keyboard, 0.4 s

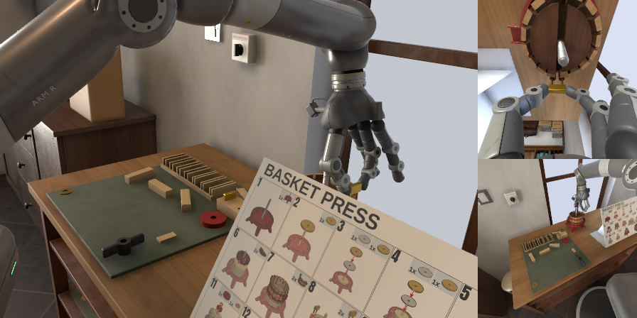R 229 338 734, 14 98 -17, 81 -1 59, 28, tips 0 -27 175, 30 98 175, 0 24 177, -30 94 177. Base. Camera 1316, 1 38 93, 100 -3 0

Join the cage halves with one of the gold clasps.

> f17 w1 x14
